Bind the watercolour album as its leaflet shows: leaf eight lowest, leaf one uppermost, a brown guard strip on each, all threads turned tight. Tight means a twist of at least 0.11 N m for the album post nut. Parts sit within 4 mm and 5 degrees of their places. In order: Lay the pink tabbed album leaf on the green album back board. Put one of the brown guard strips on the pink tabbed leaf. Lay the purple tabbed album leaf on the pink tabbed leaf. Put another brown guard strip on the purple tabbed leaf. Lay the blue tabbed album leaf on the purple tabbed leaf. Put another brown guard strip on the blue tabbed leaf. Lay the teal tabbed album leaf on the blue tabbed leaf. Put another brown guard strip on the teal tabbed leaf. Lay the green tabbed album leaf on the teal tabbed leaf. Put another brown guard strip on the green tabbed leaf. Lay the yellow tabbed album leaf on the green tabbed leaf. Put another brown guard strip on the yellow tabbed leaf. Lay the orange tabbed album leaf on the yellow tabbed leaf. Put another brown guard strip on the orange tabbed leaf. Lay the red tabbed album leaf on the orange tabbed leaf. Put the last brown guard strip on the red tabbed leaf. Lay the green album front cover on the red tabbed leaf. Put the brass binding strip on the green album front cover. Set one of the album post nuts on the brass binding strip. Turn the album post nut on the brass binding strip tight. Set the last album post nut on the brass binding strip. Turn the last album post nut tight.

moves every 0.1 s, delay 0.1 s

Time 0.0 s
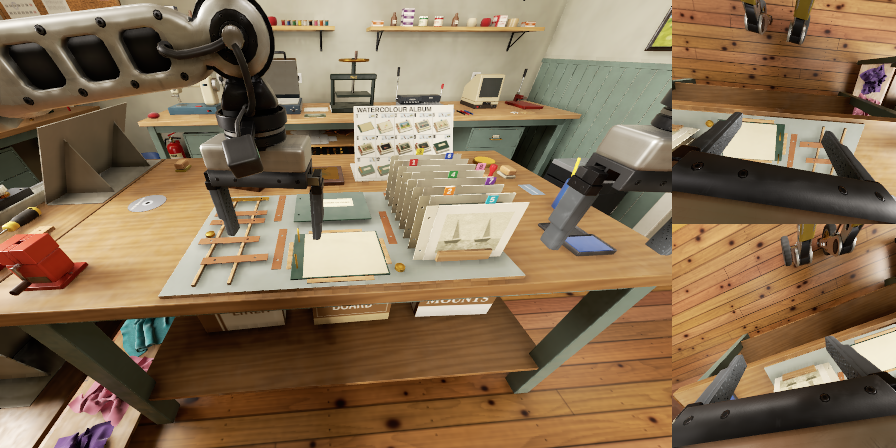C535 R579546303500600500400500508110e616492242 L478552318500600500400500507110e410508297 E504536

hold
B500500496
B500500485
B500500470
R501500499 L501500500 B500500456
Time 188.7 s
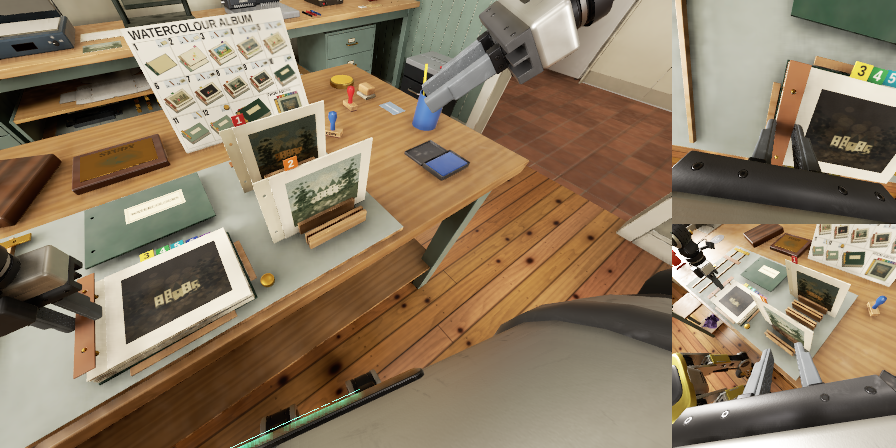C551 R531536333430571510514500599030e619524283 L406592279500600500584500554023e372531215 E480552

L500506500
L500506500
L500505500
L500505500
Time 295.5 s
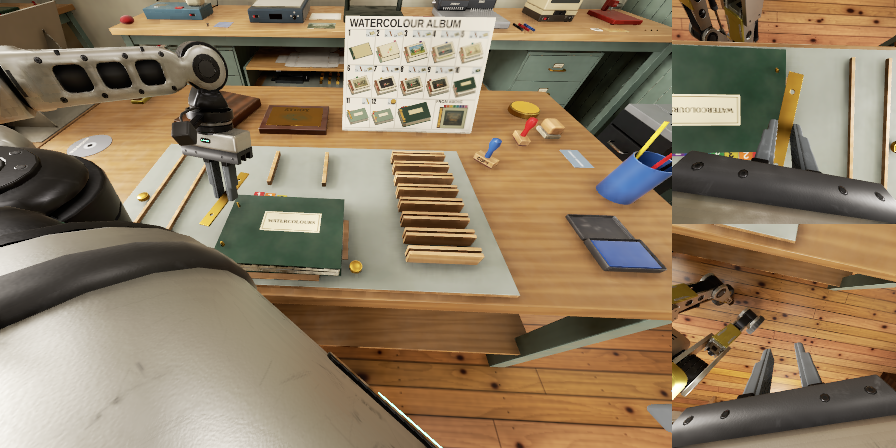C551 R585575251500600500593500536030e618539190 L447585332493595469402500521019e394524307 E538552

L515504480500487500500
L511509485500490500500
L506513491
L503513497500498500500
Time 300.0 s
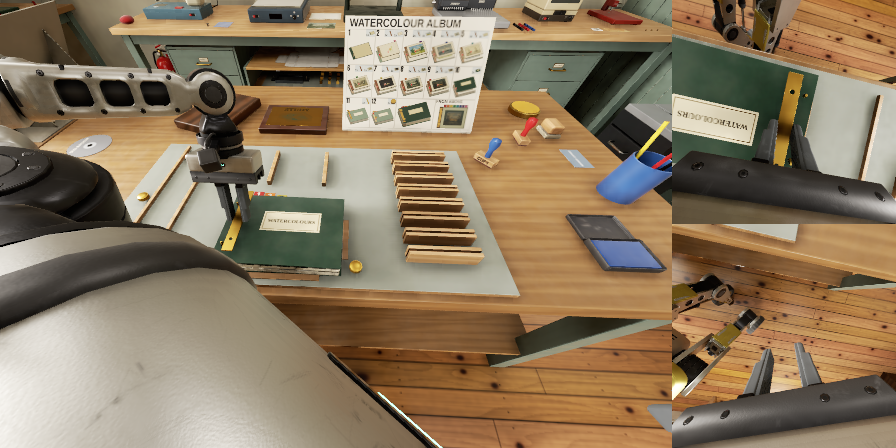C551 R585575251500600500593500536030e618539190 L452591326498594467400500505019e394523307 E538552

L495500500
L494500500499500500500
L495500500
L495500500
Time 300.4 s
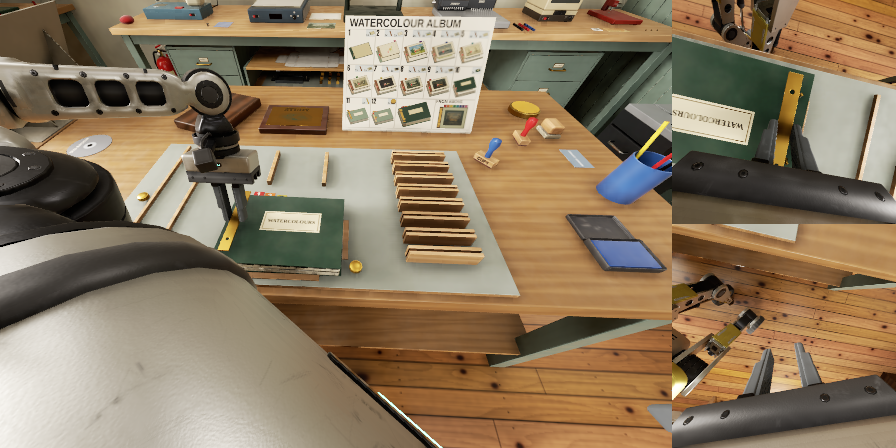C551 R585575251500600500593500536030e618539190 L450591326498594466400500505019e393523305 E538552

L495500500499499500500
L495500500
L495501501
L496503501
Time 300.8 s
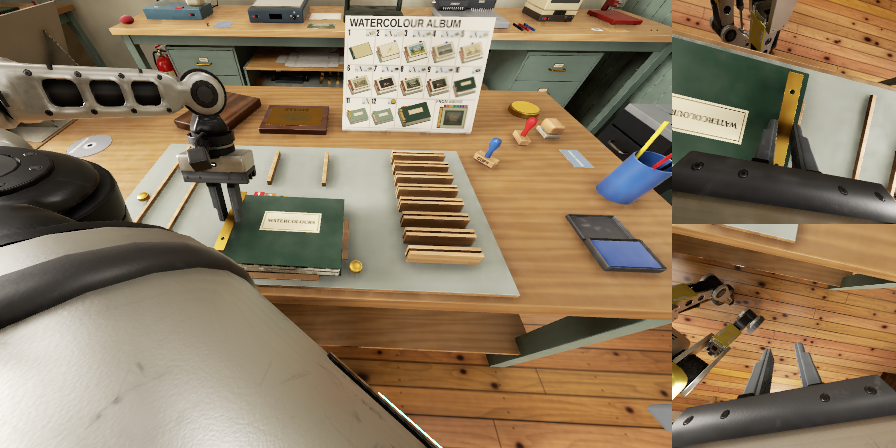C551 R585575251500600500593500536030e618539190 L448591326498594465400500504019e392522304 E538552

L498504500
L499504500
L500505500
L500506500
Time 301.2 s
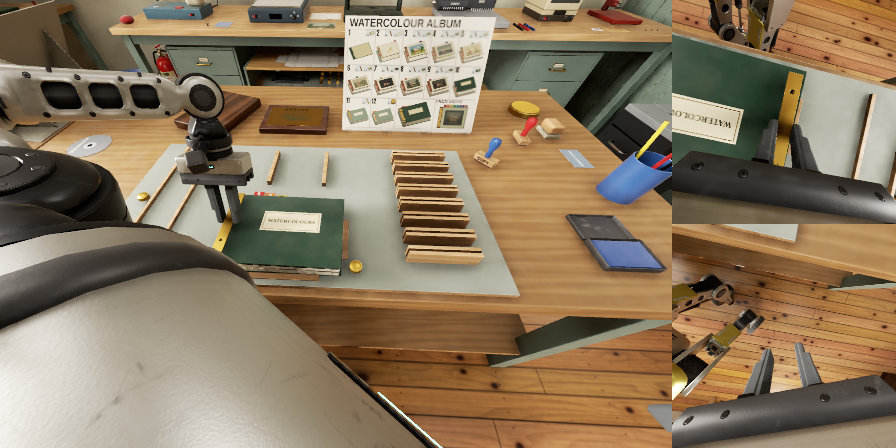C551 R585575251500600500593500536030e618539190 L447592326498594466400500504019e392522304 E538552

hold
L500501500
hold
hold
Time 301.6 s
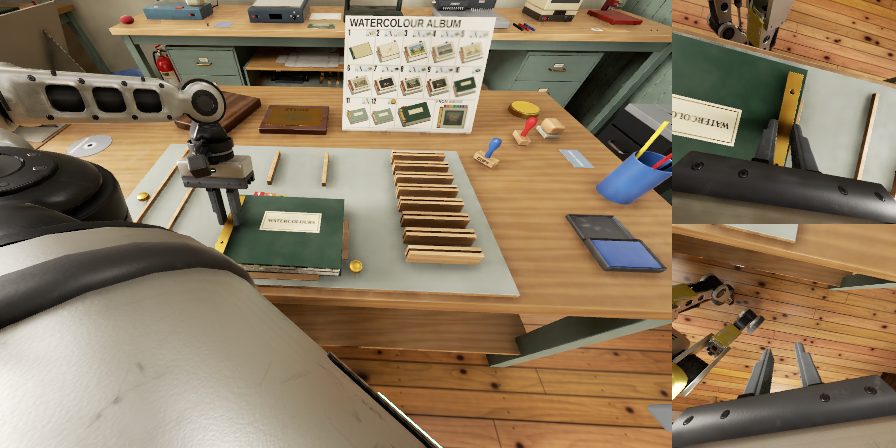C551 R585575251500600500593500536030e618539190 L447594326498594466400500504019e392522304 E538552

L500501500500500500516
hold
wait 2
L501499500
L501489500
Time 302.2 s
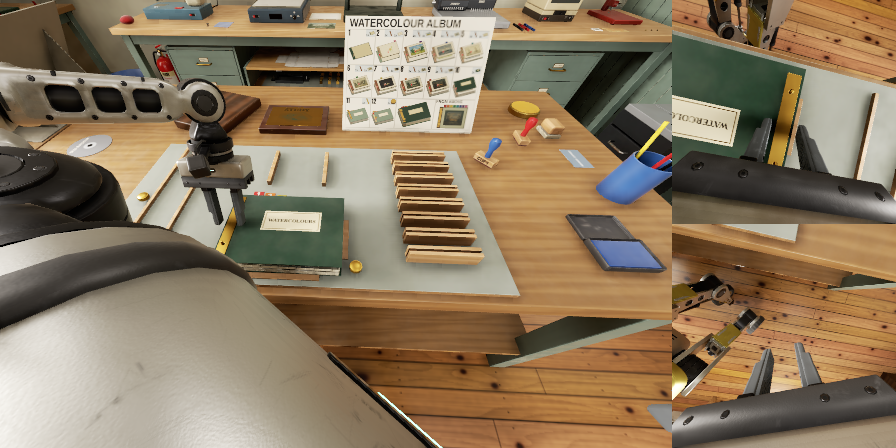C551 R585575251500600500593500536030e618539190 L447594326498594466400500504035e392522304 E538552

L501479502
L503477513502496500500
L506481527504490501500
L508489537505487502500
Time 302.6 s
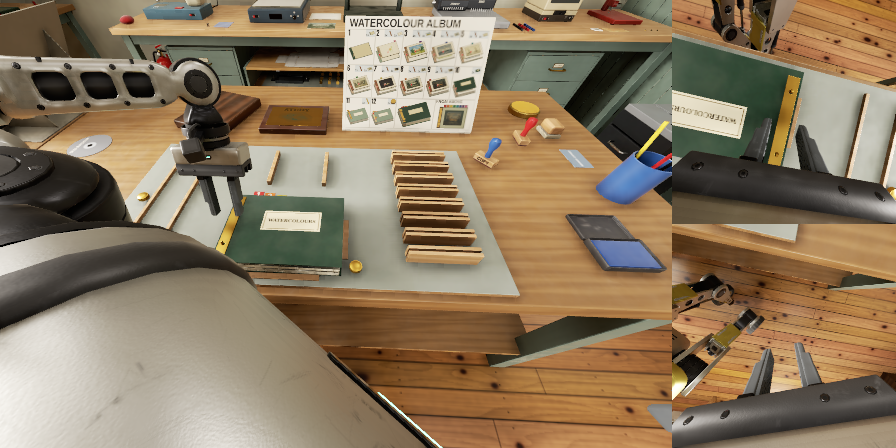C551 R585575251500600500593500536030e618539190 L448586331500595468400500499035e393523305 E538552

L509496543506485503500
L510499545507484503500
L510500545507485503500
L510500545507485503500
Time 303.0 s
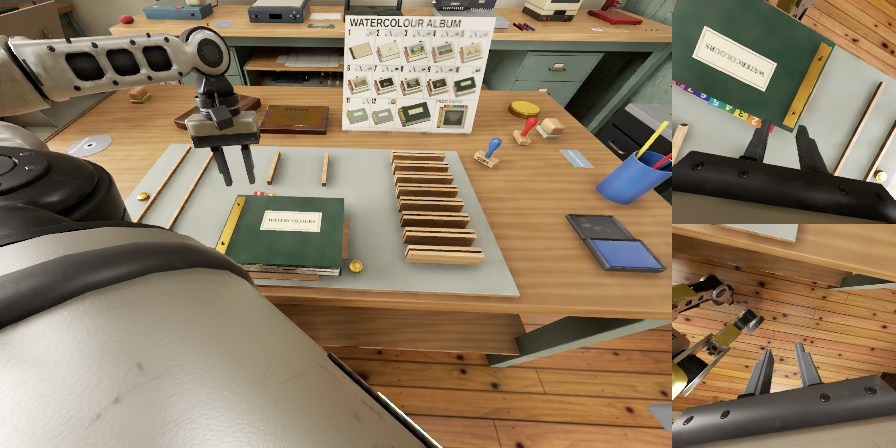C551 R585575251500600500593500536030e618539190 L453583352502597478404496474035e399526315 E538552

L510499545508484503500
L509499545508484502500
L509499545508485502500
L508499542507486503500
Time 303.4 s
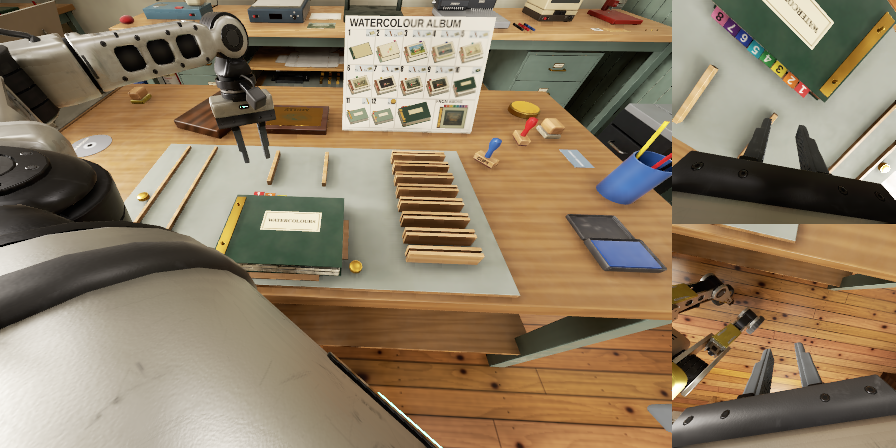C551 R585575251500600500593500536030e618539190 L457583372503599489413497451035e408529324 E538552

L508499539506487503500e520502517
L507499533506488502500
L505499528505490502500
L504500522504493501500
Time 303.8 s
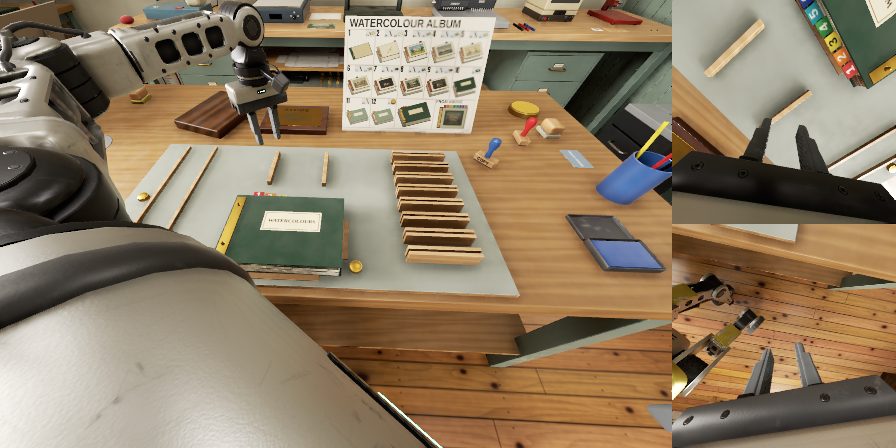C551 R585575251500600500593500536030e618539190 L460583385501600496422498437035e416530330 E538552

L503500517503495501500
L501500509502497501500
hold
hold
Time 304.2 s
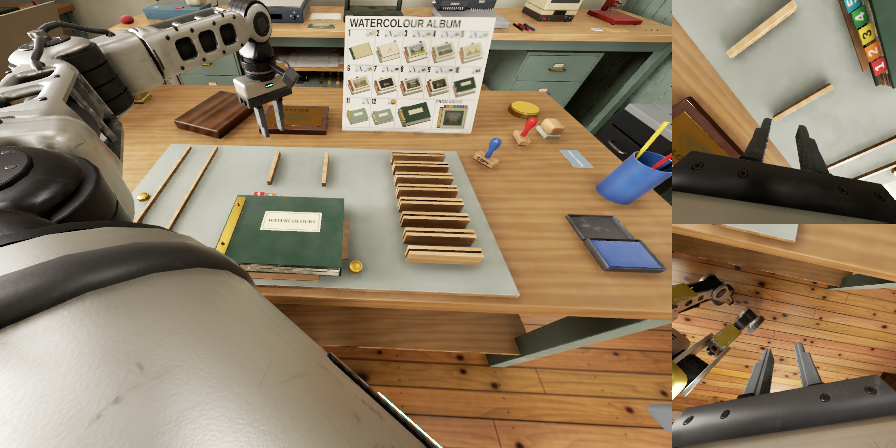C551 R585575251500600500593500536030e618539190 L461583391500600500427500432035e419531332 E538552

hold
L500500500
B500500503
B500500514
B500500528
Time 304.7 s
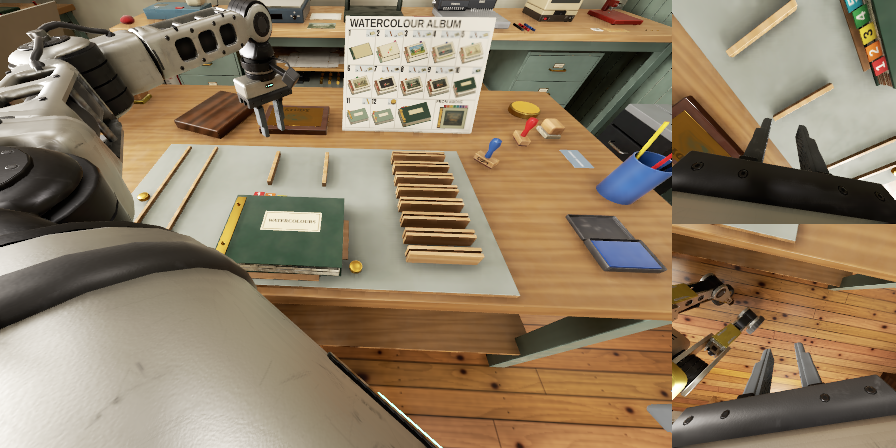C551 R585575251500600500593500536030e618539190 L461583391499600500427500432035e419531332 E538552

L498500500 B500500542
R499500501 B500500553
B500500562
L499501500 B500500568
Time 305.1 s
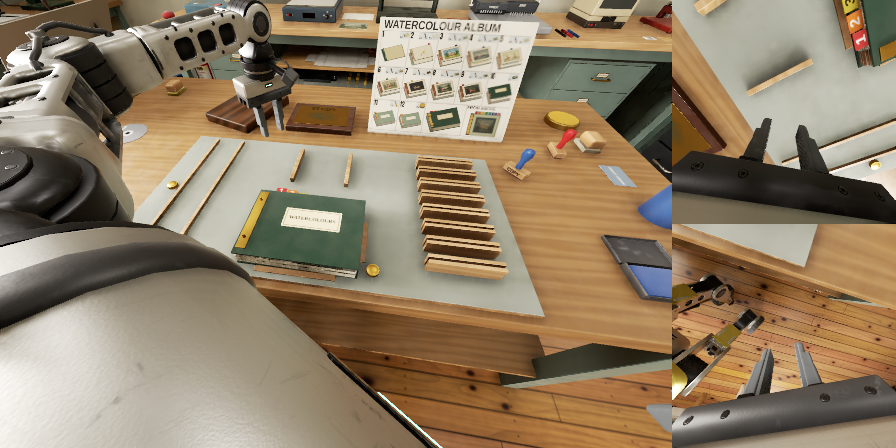C551 R584575251500600500593500536030e619539194 L460582391500600500427500432035e416531330 E538552

B500500571
B500500570
B500500565
B500500558
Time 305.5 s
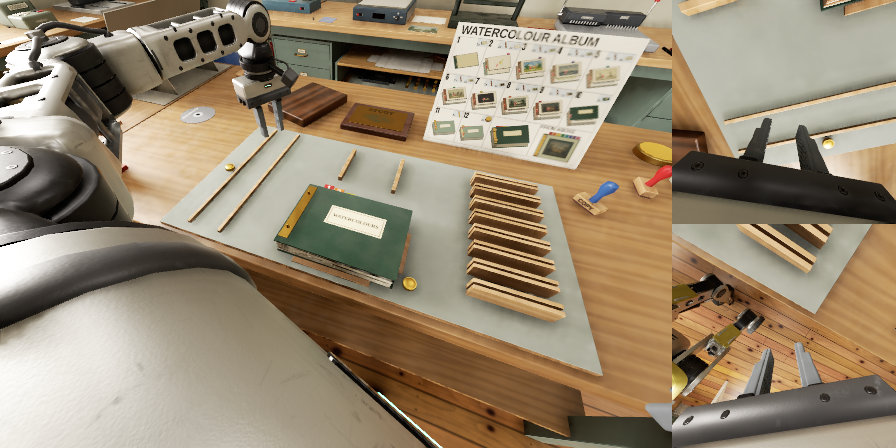C551 R584575251500600499593500536030e619539193 L460583391500600500427500432035e416531330 E538552

B500500548
L501499500 B500500536
B500500522
L502500500 B500500509
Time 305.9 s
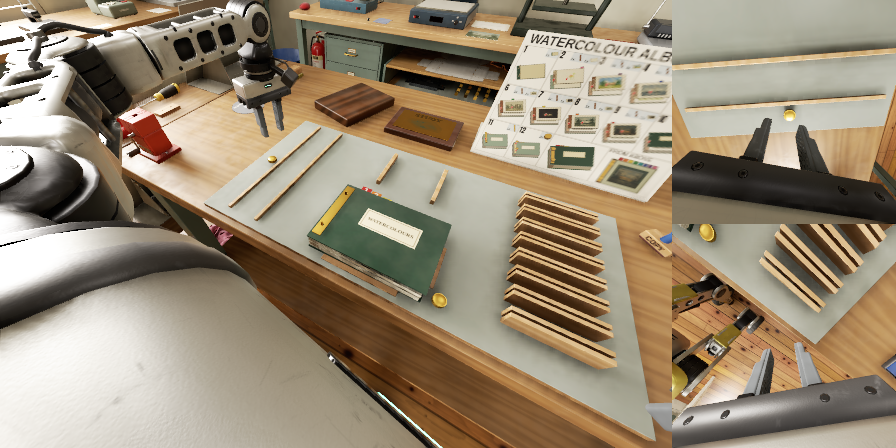C551 R585575251500600499593500535030e618539191 L460583391500600500427500432035e419531332 E538552

R501500499 L502500500
hold
hold
hold
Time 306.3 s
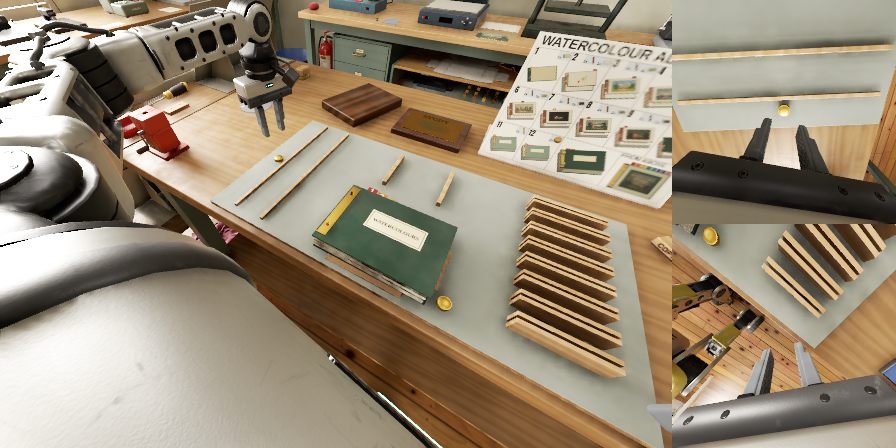C551 R585575251500600500593500536030e618539190 L461583391500600500427500432035e419531332 E538552

L499511500
L498522500
L498527500
L498526500
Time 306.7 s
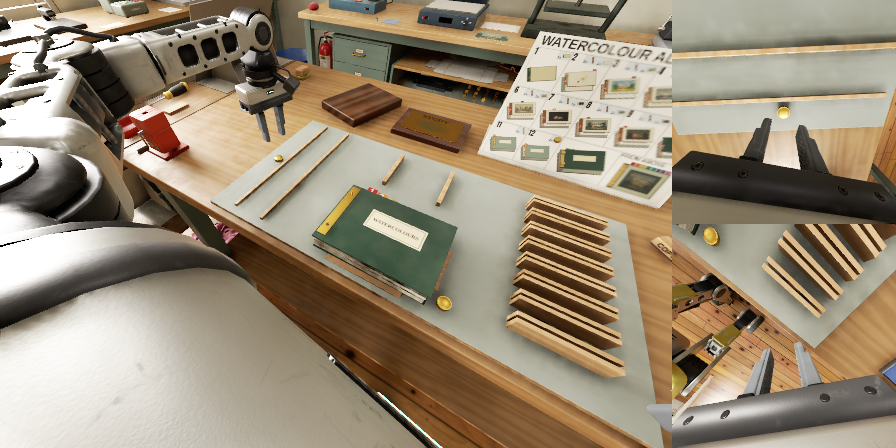C551 R585575251500600500593500536030e618539190 L460589391499600500427499432035e419533332 E538552

L498522500
L498517501
L499509500
hold
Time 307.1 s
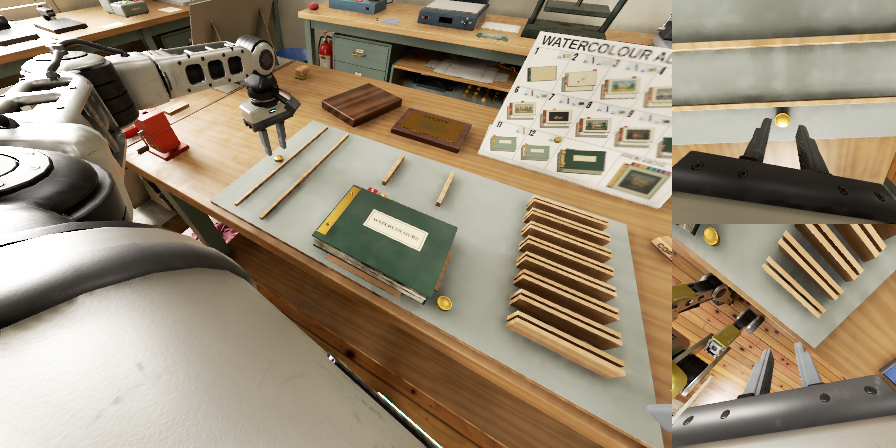C551 R585575251500600500593500536030e618539190 L459598391500600500427500432035e420534332 E538552

L501499500500499500500
hold
L500500500
hold
